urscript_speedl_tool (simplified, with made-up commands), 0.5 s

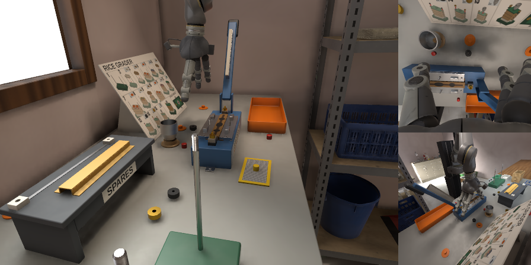R -31 192 844, -10 99 3, 23 0 97, 152, tips 0 -93 176, 30 124 157, 0 91 178, -30 124 157. Base. Camera 356, -2 39 92, 100 4 0

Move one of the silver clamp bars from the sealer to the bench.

speedl(in_tool([-0.092, -0.161, -0.082, 0.01, 0.22, 0.00]), a=5)
rq_move(0)
set_thumb([0.000, 0.000, 0.000])
set_index([0.000, 0.000, 0.000])
set_middle([0.000, 0.000, 0.000])
set_ring([0.000, 0.000, 0.000])
set_base([0.000, 0.000, 0.000])
